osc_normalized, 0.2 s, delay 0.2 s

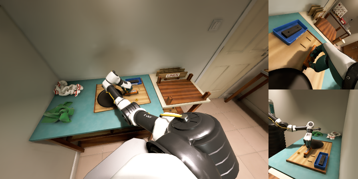R 533 -344 873, 1 1 -100, -34 -94 -1, 17, tips 15 31 123, 23 63 125, 6 63 124, -10 42 56, -22 42 51. Base. Head -38 47. Camera 62 -52 1493, 53 -42 -74, -62 -79 1

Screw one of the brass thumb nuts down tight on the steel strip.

[-0.003, -0.003, -0.001, 0.004, 0.004, -0.005, 0.55, -0.010, -0.050, 0.007, 0.002, 0.035, 0.003, 0.000, 0.032, 0.004, 0.000, 0.000, 0.000, 0.000, 0.000, 0.000, 0.000, 0.000, 0.000, 0.000, 0.000]
